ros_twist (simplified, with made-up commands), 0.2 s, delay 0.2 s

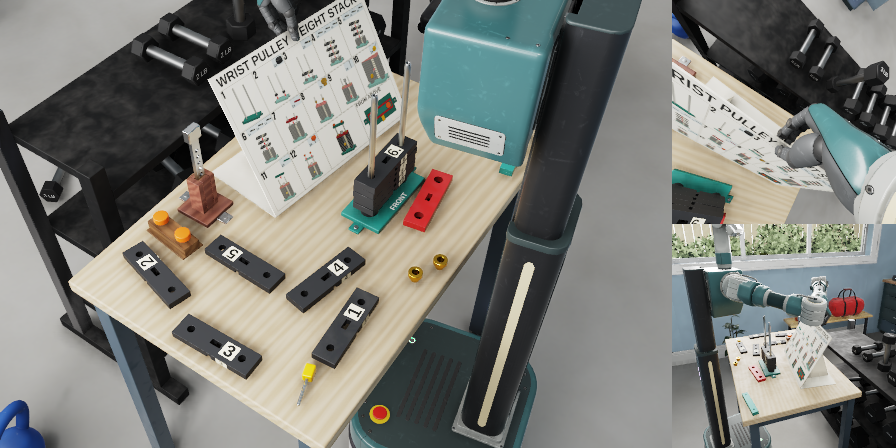R 467 -197 254, -49 8 -87, 83 -26 -49, 0, tips 15 40 124, 23 53 125, 6 53 125, -10 43 56, -22 42 51. Base. Camera -116 919 1108, 27 -61 -75, -92 -40 0

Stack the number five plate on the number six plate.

twist: {linear: {x: 0.001, y: -0.001, z: -0.002}, angular: {x: 0.00, y: 0.00, z: 0.00}}
gripper: {position: 0.000}
thumb: {thumb_x: -0.004, thumb_y: -0.063, thumb_z: 0.021}
index: {index_x: 0.008, index_y: 0.026, index_z: 0.009}
middle: {middle_x: 0.003, middle_y: 0.025, middle_z: 0.016}
ring: {ring_x: 0.000, ring_y: 0.000, ring_z: 0.000}
little: {little_x: 0.000, little_y: 0.000, little_z: 0.000}
cmd_vel: {linear: {x: 0.000, y: 0.000}, angular: {z: 0.00}}
